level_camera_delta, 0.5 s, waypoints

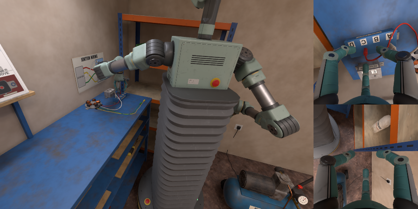R 518 589 906, -30 80 52, 68 -21 71, 59, tips 0 -38 146, 32 19 147, -32 19 147. L -274 502 1116, 0 100 0, 2 0 -100, 56, tips 0 37 146, 31 -18 147, -31 -18 146. Base. Camera 1427, 4 48 87, 100 -9 0

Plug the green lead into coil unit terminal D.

R500500500500500500501t500499501i500501500m499500500 L580466476500475500505t500501500i502499500m498498500 B500500500
